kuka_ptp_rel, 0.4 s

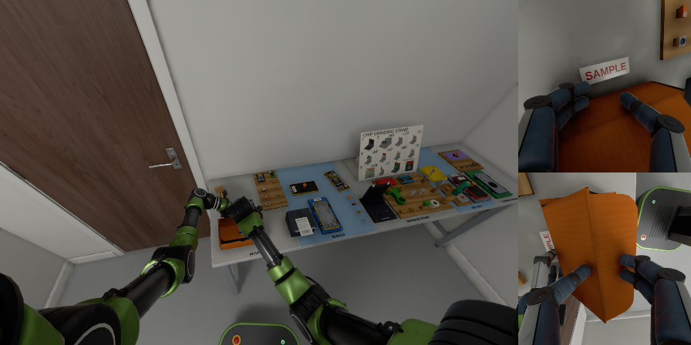R joints -38 15 91 -17 -71 -154, 517 85 159, -3 -1 -100, -98 -22 3, 38, tips 0 -28 146, 12 27 146, -12 27 146. L joints 7 27 47 63 -84 65, 631 140 50, 15 -37 -92, -4 -93 36, 40, tips 0 29 146, 12 -28 146, -12 -28 147. Torso joints 739. Base. Camera 114 3 942, 67 2 -74, 3 -100 0

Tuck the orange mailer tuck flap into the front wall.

R: PTP_REL {A1 -1.44, A2 -3.95, A3 2.95, A4 -4.30, A5 6.34, A6 3.01}
R: GRIP(36.8)
L: PTP_REL {A1 -0.03, A2 -0.11, A3 0.30, A4 -0.02, A5 -0.06, A6 0.18}
L: GRIP(39.9)
